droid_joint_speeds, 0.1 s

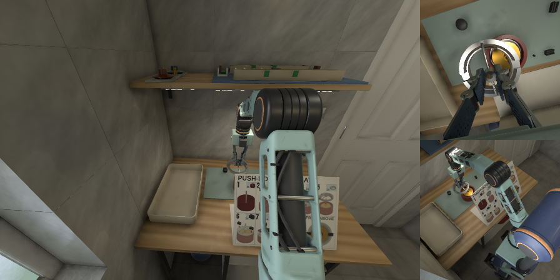R joints 6 31 -2 84 1 65 0, 573 -69 201, 0 0 -100, -15 -99 0, 20. Torso joints 328. Base. Camera 9 128 687, 85 -7 -52, -8 -100 0

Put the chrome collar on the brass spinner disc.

[0.19, 0.00, -0.04, 0.24, 0.06, -0.26, -0.16, 0.92, 0.000, 0.000, 0.000, 0.00]
